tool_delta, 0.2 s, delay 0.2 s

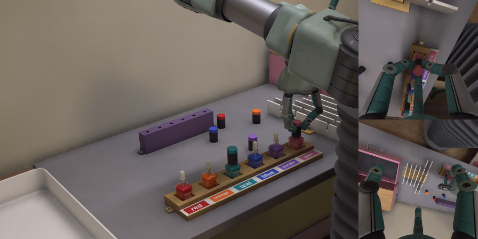R 415 317 1237, 0 100 0, -92 0 -40, 142, tips 0 -82 147, 71 41 147, -71 41 147. L 242 539 1134, 0 100 0, 98 0 -20, 15, tips 0 16 145, 13 -8 146, -14 -7 145. Base. Camera 616, -3 41 91, 100 6 0

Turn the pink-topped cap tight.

R500500500500500500500 L499500500500500599485t500482490i476514483m524513484
